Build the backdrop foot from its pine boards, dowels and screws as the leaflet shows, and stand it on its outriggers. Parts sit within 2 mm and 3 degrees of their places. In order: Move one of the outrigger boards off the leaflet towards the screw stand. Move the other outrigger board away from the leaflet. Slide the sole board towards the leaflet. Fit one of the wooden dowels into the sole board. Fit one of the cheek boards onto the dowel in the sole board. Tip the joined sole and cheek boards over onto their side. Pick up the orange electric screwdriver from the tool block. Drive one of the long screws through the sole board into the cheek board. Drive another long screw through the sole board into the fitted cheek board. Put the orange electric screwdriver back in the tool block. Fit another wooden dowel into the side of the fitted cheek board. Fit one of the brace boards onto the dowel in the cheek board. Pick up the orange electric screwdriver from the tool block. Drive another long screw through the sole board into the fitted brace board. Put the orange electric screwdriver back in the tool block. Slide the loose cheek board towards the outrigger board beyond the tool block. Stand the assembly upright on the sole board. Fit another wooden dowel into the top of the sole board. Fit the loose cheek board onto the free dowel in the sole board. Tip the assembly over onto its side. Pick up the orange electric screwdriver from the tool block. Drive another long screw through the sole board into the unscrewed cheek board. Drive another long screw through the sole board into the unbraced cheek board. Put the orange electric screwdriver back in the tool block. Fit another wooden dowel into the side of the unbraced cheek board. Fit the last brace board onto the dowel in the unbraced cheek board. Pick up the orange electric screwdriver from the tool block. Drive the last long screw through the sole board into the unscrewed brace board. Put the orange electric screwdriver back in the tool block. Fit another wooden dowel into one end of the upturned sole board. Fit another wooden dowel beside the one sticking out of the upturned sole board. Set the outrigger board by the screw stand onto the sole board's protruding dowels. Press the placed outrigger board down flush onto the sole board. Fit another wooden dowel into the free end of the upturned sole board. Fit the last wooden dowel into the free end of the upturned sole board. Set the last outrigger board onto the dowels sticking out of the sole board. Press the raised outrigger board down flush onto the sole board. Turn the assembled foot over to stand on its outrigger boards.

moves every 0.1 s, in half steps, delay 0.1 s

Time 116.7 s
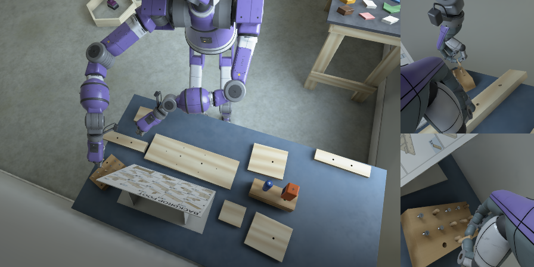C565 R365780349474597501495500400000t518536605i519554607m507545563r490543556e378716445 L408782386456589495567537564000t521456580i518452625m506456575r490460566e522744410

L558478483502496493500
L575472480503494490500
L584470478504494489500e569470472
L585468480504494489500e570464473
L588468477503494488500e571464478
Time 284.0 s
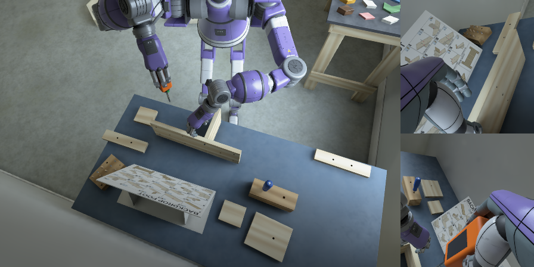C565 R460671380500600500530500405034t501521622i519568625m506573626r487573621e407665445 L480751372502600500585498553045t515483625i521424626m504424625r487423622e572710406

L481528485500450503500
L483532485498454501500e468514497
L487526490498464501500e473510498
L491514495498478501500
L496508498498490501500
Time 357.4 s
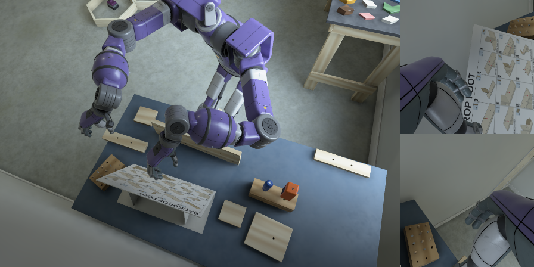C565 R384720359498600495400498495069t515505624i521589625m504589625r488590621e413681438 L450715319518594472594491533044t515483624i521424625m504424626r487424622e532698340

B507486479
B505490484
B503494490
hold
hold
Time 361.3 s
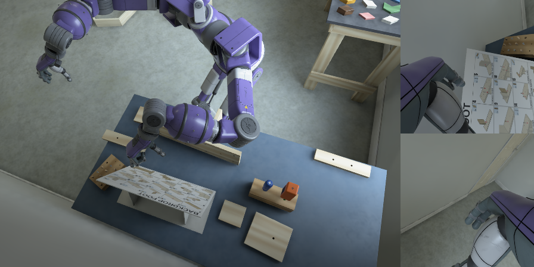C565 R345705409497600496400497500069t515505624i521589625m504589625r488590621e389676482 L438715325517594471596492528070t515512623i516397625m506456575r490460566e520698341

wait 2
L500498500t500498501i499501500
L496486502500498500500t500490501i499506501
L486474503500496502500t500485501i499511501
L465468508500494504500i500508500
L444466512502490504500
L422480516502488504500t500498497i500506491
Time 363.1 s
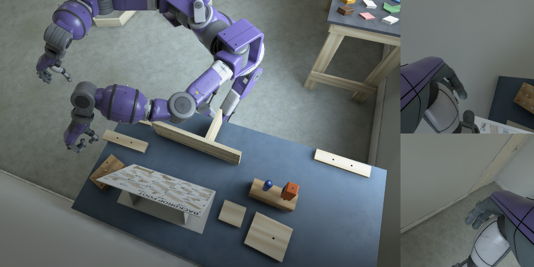C565 R344705409497600496400497500069t515505624i521589625m504589625r488590621e389676482 L383711338515596478587498549009t518470606i518435608m506456575r490460566e467691363

L486592501t500502499i501505498m500500497r500500498e507544493
L496600500500500502500t501498500i500501500m500500499r500500501
L498604500t501498500i500501500r500500501
L498600500i499498501m500500502
L498602500500498500500t500499500
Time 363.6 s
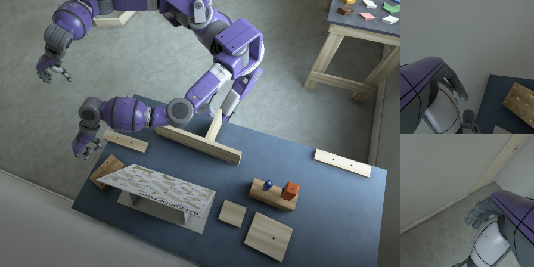C565 R345705408497600496400497500069t515505624i521589625m504589625r488590621e389676482 L380734338513597478587500550008t518470606i518438607m506457573r490460566e468702361

L498600500
L498602502
L498602502500498502500e503542510
L498598500
L498592500
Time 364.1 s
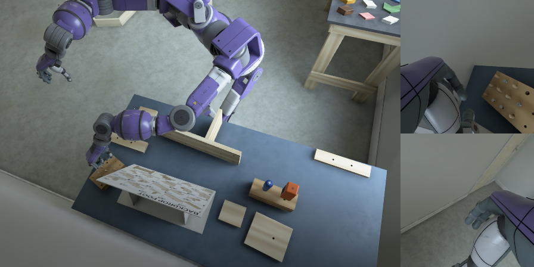C565 R345705408497600496400497500069t515505624i521589625m504589625r488590621e389676482 L379764338514597478586500551008t518469606i518437608m506457574r490460566e469717364

L498588500
L498570500
L500554500
L500536500
L500522500
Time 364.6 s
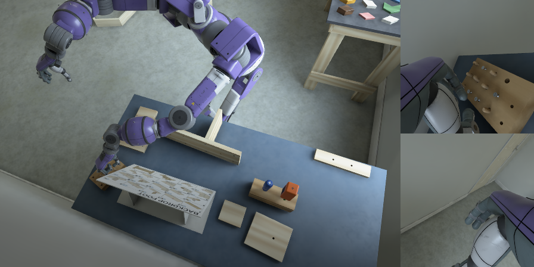C565 R345705408497600496400497500069t515505624i521589625m504589625r488590621e389676482 L379784338513597478586500551008t518469606i518437608m506457574r490460566e467725370

L500510500
hold
hold
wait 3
L498500500
hold
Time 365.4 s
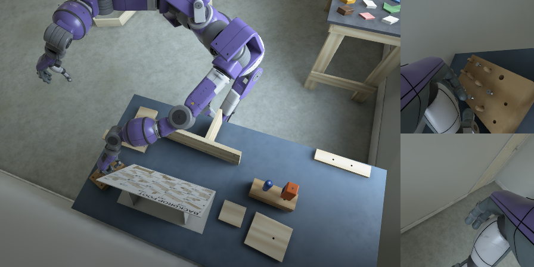C565 R345705408497600496400497500069t515505624i521589625m504589625r488590621e389676482 L379786338513597478586500552008t518469606i518437608m506457574r490460566e467725370

hold
hold
L500502500
L500508502
L502516502
L502522502
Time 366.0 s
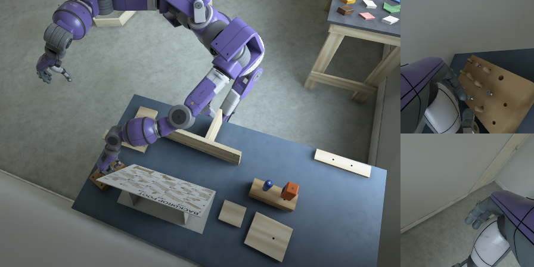C565 R345705408497600496400497500069t515505624i521589625m504589625r488590621e389676482 L378787339513597478586500551008t518469606i518437608m506457574r490460566e467725371

L502522502
L500520502
L500514500
L500508502
L500504500
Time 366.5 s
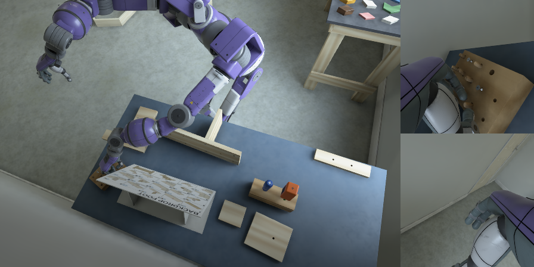C565 R345705409497600496400497500069t515505624i521589625m504589625r488590621e389676482 L379792339513597478586500551008t518469606i518437608m506457574r490460566e466727373

hold
hold
hold
Lt500495500i501505500
hold
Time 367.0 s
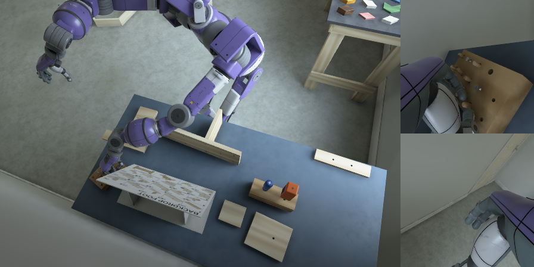C565 R345705408497600496400497500069t515505624i521589625m504589625r488590621e389676482 L379793339513597478586500551007t518469606i518437608m506457574r490460566e466728373

Li501505500
Li501505500
Lt500499500i500505500
Lt500498500i500505500
Lt500501499i500501499
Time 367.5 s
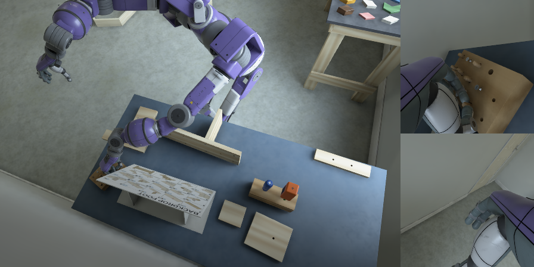C565 R345705409497600496400497500069t515505624i521589625m504589625r488590621e389676482 L379793339513597478586500551000t518465607i519445609m506457574r490460566e466728373

Lt500498498i500503497m500500498r500500498
Lt500496497i501505496m500500497r500500497
Lm500500497
Lt500494497i501506497m500500497r500500497
Lt501495498m500500497r500500497
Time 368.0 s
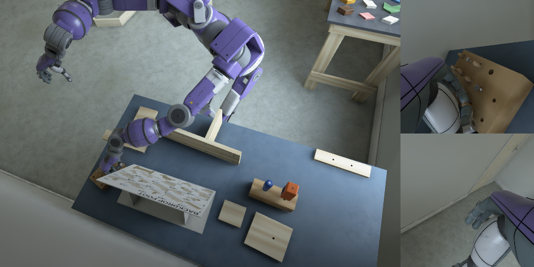C565 R345705408497600496400497500069t515505624i521589625m504589625r488590621e389676482 L379793339513597478586500552000t517464605i519445607m506456571r490459563e466728373

Lm500500497r500500497
Lm500500497r500500497
Lm500500497r500500497
hold
Lm500500497r500499498
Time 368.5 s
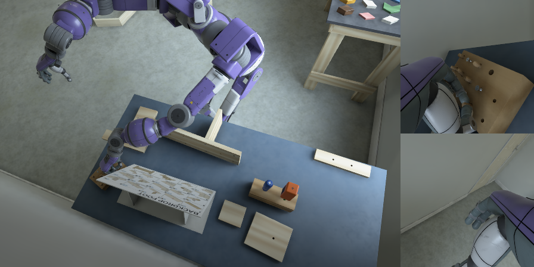C565 R345705408497600496400497500069t515505624i521589625m504589625r488590621e389676482 L379793339513597478586500551000t518464605i519446607m507456566r490459558e466728373

hold
L500498500
L500494500m500499498r499499499
L500488500
L500484500
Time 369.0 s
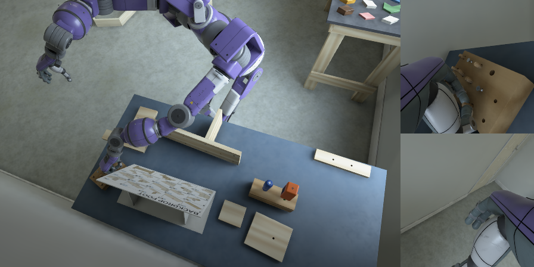C565 R345705408497600496400497500069t515505624i521589625m504589625r488590621e389676482 L379792339513597478586500551000t518464605i519446607m507456563r490458557e466727373

L500478500
L500472500
L500464500e506482483
L500462500
L500468500
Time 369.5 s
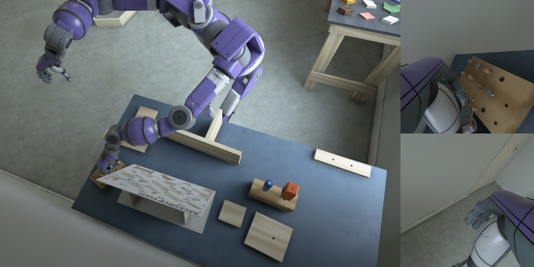C565 R345705408497600496400497500069t515505624i521589625m504589625r488590621e389676482 L379783339513597478586500551000t518464605i519446607m507455563r489458556e468724369

L500480500
L500490500
hold
hold
hold
L500484502
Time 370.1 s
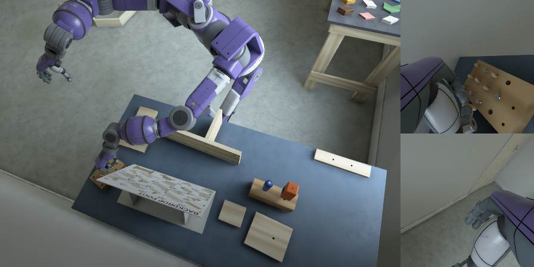C565 R345705408497600496400497500069t515505624i521589625m504589625r488590621e389676482 L379780339513597478586500551000t518464605i519446607m507455563r489458556e468723368

L500466502
L500440500
L502418500
L502404500
L502400500e500450482
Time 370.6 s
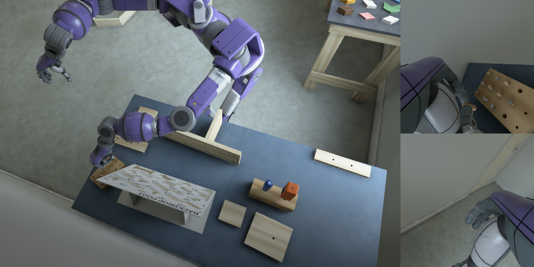C565 R345705408497600496400497500069t515505624i521589625m504589625r488590621e389676482 L379765339513597478586500551000t518464605i519446607m507455563r489458556e469718365

L504404502
L507408507
L524432519
L543454531
L560478543
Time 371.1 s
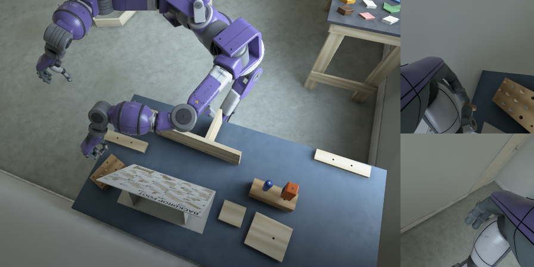C565 R344705409497600496400497500069t515505624i521589625m504589625r488590621e389676482 L384741343513597477586501551000t518464605i519446607m507455563r489458556e473708358

L567498549e550512469
L562518545e543516476
L548532537e534522483
Re502496504 L528538521
L513534509
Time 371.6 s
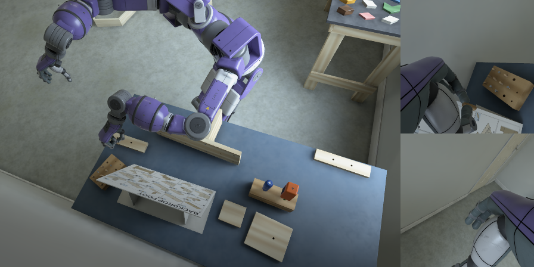C565 R345705409498600496400498500069t515505624i521589625m504589625r488590621e389676482 L398744353513597477586501551000t518464605i519446607m507455563r489458556e483711353

L504518502
hold
hold
hold
B497501500
B489505500
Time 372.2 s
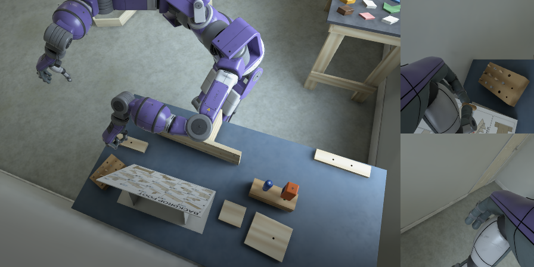C565 R345705409497600496400497500069t515505624i521589625m504589625r488590621e390675482 L399748354513597478586500552000t518464605i519446607m507455563r489458556e485714352

L502500502 B477512501
B465518502
B455524503
B449527503
B446528504
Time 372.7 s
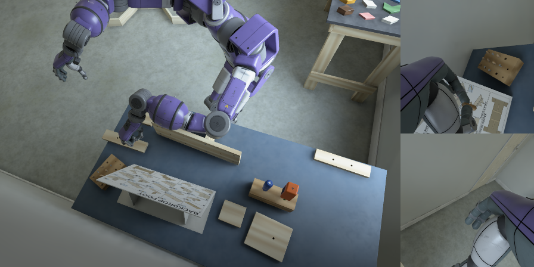C565 R364705410498600496400498499069t515505624i521589625m504589625r488590621e405675484 L419748356514597478585500552000t518464605i519446607m507455563r489458556e500714355

B447527504
B450525503
B457522502
B467518502
B477512502
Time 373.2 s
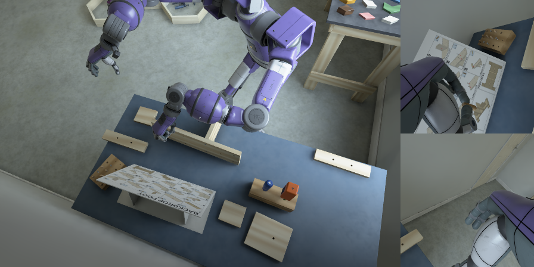C565 R397704414497600495400497498069t515505624i521589625m504589625r488590621e440675488 L453747360513597478585501553000t518464605i519446607m507455563r489458556e537714360

B489505501
hold
hold
hold
hold
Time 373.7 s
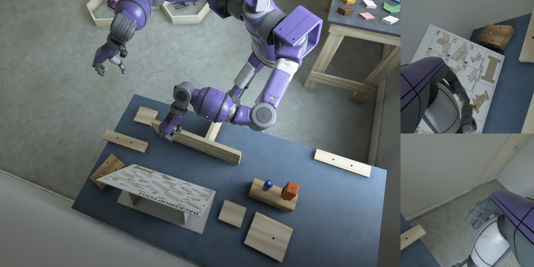C565 R399705414498600496400497498069t515505624i521589625m504589625r488590621e443676489 L455748360514597478585500553000t518464605i519446607m507455563r489458556e540714361

hold
hold
hold
hold
hold
L509492489
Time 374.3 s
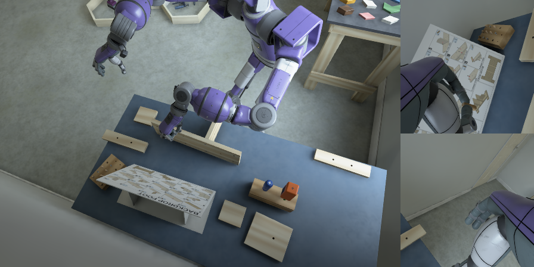C565 R400705414497600495400497498069t515505624i521589625m504589625r488590621e443675489 L455748361514597478585500553000t518464605i519446607m507455563r489458556e540714361

L519482476
L532466458
L544456441
L550452436
L548454440
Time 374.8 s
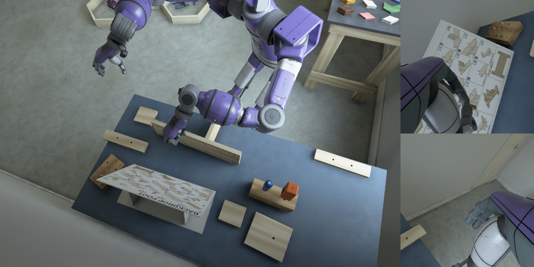C565 R400705414497600495400497498069t515505624i521589625m504589625r488590621e443675489 L463740350513597478585500553000t518464605i519446607m507455563r489458556e550710356

L536464452
L522476471
L512488485
hold
hold
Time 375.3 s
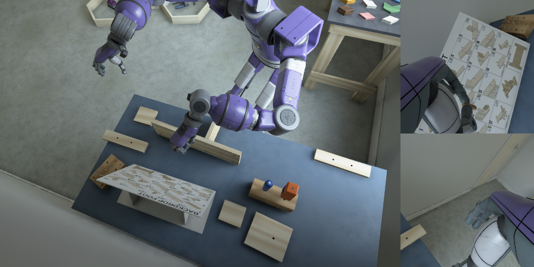C565 R400705414497600495400497498069t515505624i521589625m504589625r488590621e443676489 L470733341514597478585500553000t518464605i519446607m507455563r489458556e556707353

hold
hold
hold
L500502498
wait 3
R513508496500496500500t500506500i500493500m500494500r500494500
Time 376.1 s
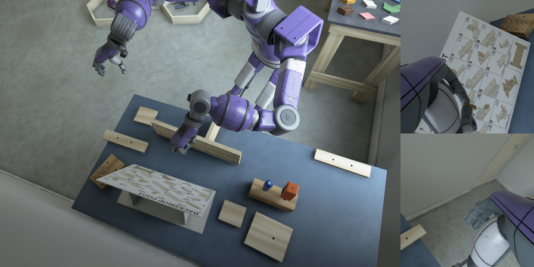C565 R400705414497600495400497498069t515505624i521589625m504589625r488590621e443675489 L470733340514597478585500553000t518464605i519446607m507455563r489458556e556707354

R529518492498490500500t500512500i500488500m500489500r500488500
R550532484498482498500t500513500i500487500m500488500r500488500
R567542478499474496500t500512500i500488500m500488500r500488500
R578548476497472496500t500510500i500488500m500488500r500488500
R582550474497470496500t500509500i500489500m500488500r500488500e494520515
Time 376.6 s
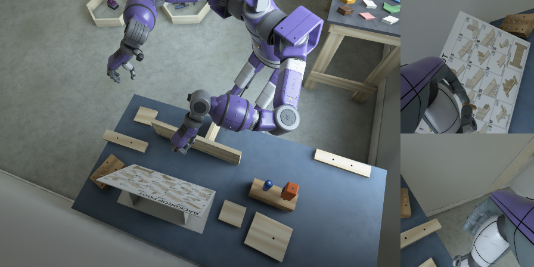C565 R415714409500600493402499479036t515521624i521571625m504572625r488573622e441681492 L470733340514597478585500553000t518464605i519446607m507455563r489458556e556707353

R584552474497468496500t500509500i500490500m500489500r500489500
R582552472497470496500t500509500i500496500m500495500r500495500
R582554472497470496500t500503500i500497500m500497500r500497500
R582548472497470496500t500504500
R582550474497470496500t501508498i500494499m500496499
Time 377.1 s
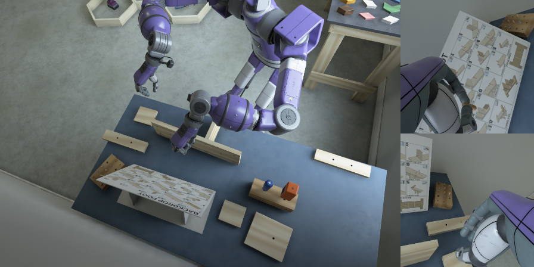C565 R435727402505599491411500454017t515530624i521562625m504562625r488563622e440686492 L470733340514597478585500553000t518464605i519446607m507455563r489458556e556707354

R582550474497470496500t500501500i500499500m500499500e500524486
R584552472497470496500t500499500e503522480 Le501498496
R584550474496470498500t499497501
R582548474496470498500
R582554474497468496500i500501500
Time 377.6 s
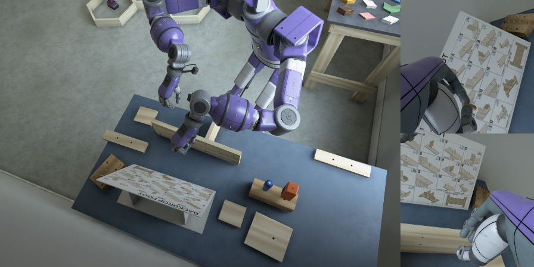C565 R459741395511599490428501431014t515532624i521561625m504561625r488562622e440694487 L470733340514597478585500553000t518464605i519446607m507455563r489458556e556706353

R582552472495468495500
R580548472497470496500e512530467
R580550474497472496500e514528466
R574546475496474498500e516530466
R555534483496480498500e513524475 Lt500496499i501506497r500499499
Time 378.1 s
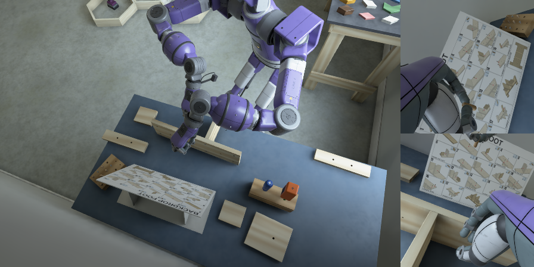C565 R481755387517598491450501413014t515532624i521561625m504561625r488562622e444703478 L470733340514597478585500553000t518464605i519446607m507455563r489458556e556706353

R538522489498486498500
R517510494
R504504499
hold
hold
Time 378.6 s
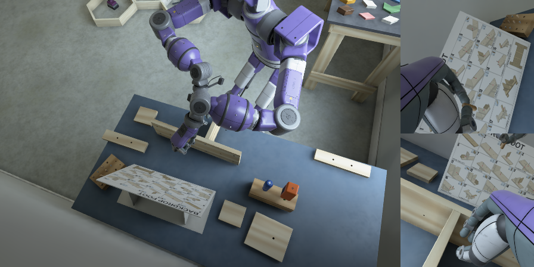C565 R488759385519598492458500409014t515532624i521561625m504561625r488562622e446707474 L470733340514597478585500553000t517464606i519446608m507455563r489457555e556706353

R498508500
R500518500
R502534500
R502548500
R502558500
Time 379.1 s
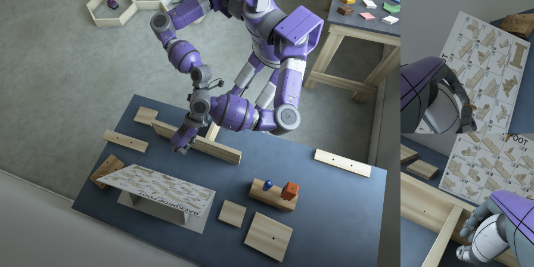C565 R488766385519598492458500409014t515532624i521561625m504561625r488562622e447711474 L470733340514597478585500553000t517464606i519446608m507455563r489457555e556706353

R502560500
R504556501e508530501
R504546499e508522499
R506538497e508520497
R508526497
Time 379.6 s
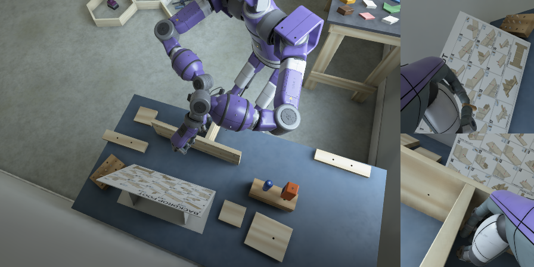C565 R490780385519598492458500409014t515532624i521561625m504561625r488562622e449719473 L470733340514597478585500553000t517464606i519446608m507455563r489457555e556706353

R506516499
R504510499
hold
hold
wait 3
R500498498
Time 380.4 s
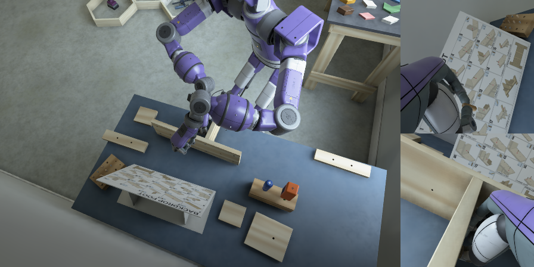C565 R491783384519598492458500409014t515532624i521561625m504561625r488562622e450721473 L470733340514597478585500553000t517464606i519446608m507455563r489457555e556706353

hold
hold
hold
L495500491505498507500
L487500478510494513500
L477500461519490523500
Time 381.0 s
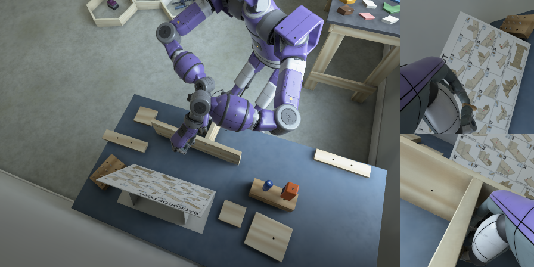C565 R491782384519598491458500409014t515532624i521561625m504561625r488562622e450721473 L470733340512597480584501554000t517464606i519446608m507455563r489457555e557706353

L466498449526486534500
L463498441529484538500
L461500441529484540500
L459500438531482542500
L463504441531482540500
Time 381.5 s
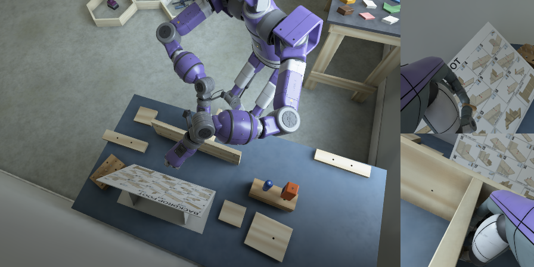C565 R491782384519598491458500409014t515532624i521561625m504561625r488562622e450721473 L460733327484599504575510565000t517464606i519446608m507455563r489457555e557710354

L475506457529484538500
L491512477526484536500
L521520511522486531500
L545526542519490527500e591540497
L561528562517492522500
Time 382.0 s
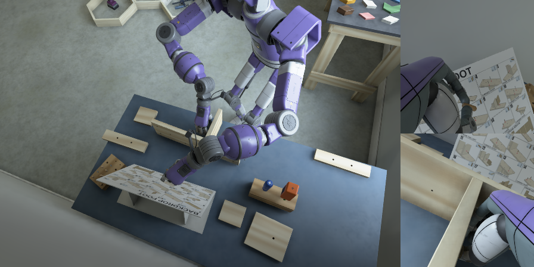C565 R490782384519598492458500409014t515532624i521561625m504561625r488562622e450721473 L455735320451584524560513579000t517464606i519446608m507455563r489457555e561719355

L564530569516492520500
L565534573516492520500
L564532571518492520500
L566532571518492520500t501495498
L566532571516494520500
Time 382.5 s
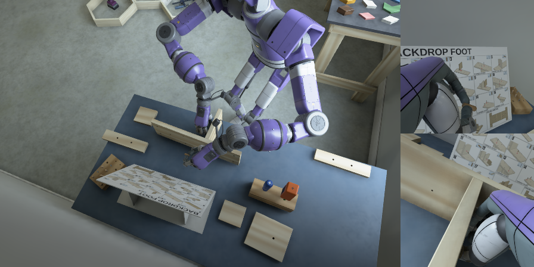C565 R491782384519598492458500409014t515532624i521561625m504561625r488562622e450721473 L472742338432567530550512586000t517464606i519446608m507455563r489457555e590726358

L563532573516494518500
L561532572518494518500
L560534570518494520500
L560534568516492520500
L562534568516492518500e567552591
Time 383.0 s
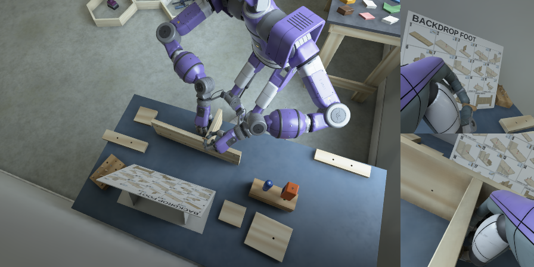C565 R491782384519598491458500409014t515532624i521561625m504561625r488562622e450721473 L489750358419548534542507590000t517464606i519446608m507455563r489457555e613732370

L564536569516492518500e565550607
L557546558514492516500
L549558541510494513500
L534574518507498509500
L522588499
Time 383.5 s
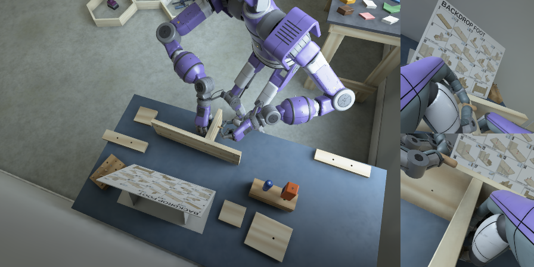C565 R491782384519598491458500409014t515532624i521561625m504561625r488562622e450721473 L505763374410529532534501594000t517464606i519446608m507455563r489457555e629746402

L513592490
L509590489
L494566497
L479544507
L470522512
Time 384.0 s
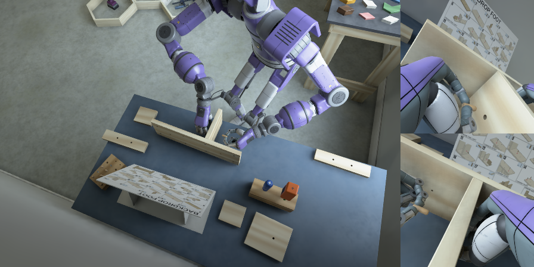C565 R491782384519598492458500409014t515532624i521561625m504561625r488562622e450721473 L507784373410528533534501594000t517464606i519446608m507455563r489457555e624753406

L470506512
L477500509
L485500506
L494500503
hold
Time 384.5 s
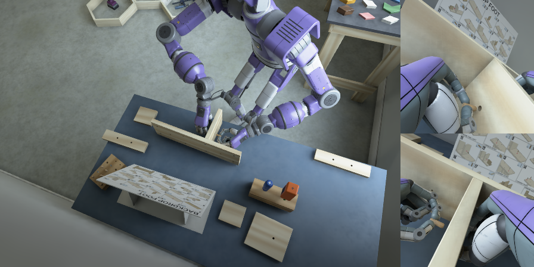C565 R491782384519598492458500409014t515532624i521561625m504561625r488562622e450721473 L501786376410528533534500594000t517464606i519446608m507455563r489457555e620756407

hold
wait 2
L498498498
L496498498
L496498499502502498500
hold
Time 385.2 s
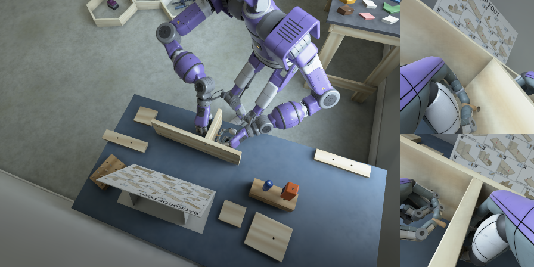C565 R491782384519598492458500409014t515532624i521561625m504561625r488562622e450721473 L500785375410529533535500594000t517464606i519446608m507455563r489457555e620756406

hold
L500500500
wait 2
L498500500
hold
L496500501500498500500
L492500503
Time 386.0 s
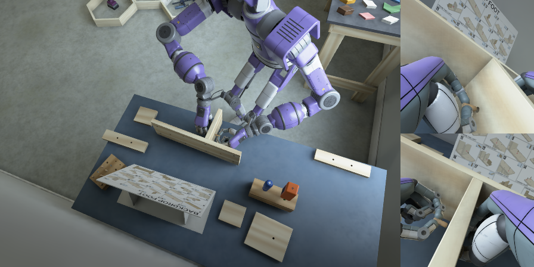C565 R491782384519598492458500409014t515532624i521561625m504561625r488562622e450721473 L500785375410529534535499594000t517464606i519446608m507455563r489457555e620756405

L491500505
R502500498 L494500503
R504500499 L494500503
R504500499 L494500503
hold
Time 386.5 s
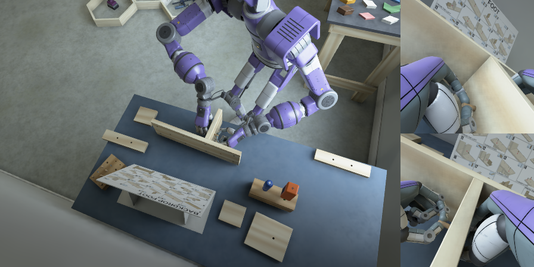C565 R491782384519598492458500409014t515532624i521561625m504561625r488562622e450721472 L498785376410529533534499594000t517464606i519446608m507455563r489457555e618757406

R504500499 L496498503
hold
L496498501
hold
Ri501501501
Lt502496499i501504498
R502500500 L498500502t500499499i500501499
Lt500501500i500499500
R500502500 L500500500t500502500i500499500
